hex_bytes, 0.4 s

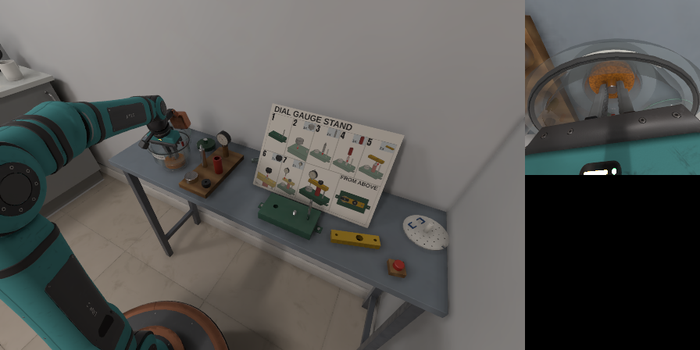R -359 604 779, 5 98 17, -96 0 28, 17. Camera 653, 0 68 74, 100 0 0

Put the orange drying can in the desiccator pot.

80580980C800800800BF2
